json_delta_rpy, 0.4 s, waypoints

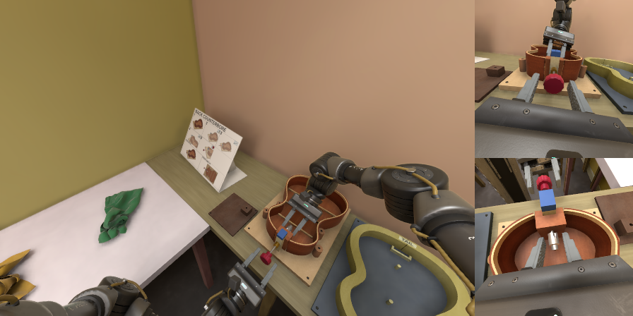R 515 -124 921, -53 49 -70, 57 81 14, 34. L 393 -39 918, 82 -57 -1, -57 -82 -12, 56. Base. Camera 135 13 1539, 77 12 -63, 15 -99 0

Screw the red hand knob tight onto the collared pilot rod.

{"right": {"position": {"x": 5.1, "y": -4.3, "z": 46.1}, "rotation": {"roll": -0.1, "pitch": 0.0, "yaw": 0.1}}, "left": {"position": {"x": -29.7, "y": 20.4, "z": -0.3}, "rotation": {"roll": -0.1, "pitch": 0.0, "yaw": 0.0}}, "base": {"forward": -0.1, "left": 0.0, "turn_left": 0.0}}
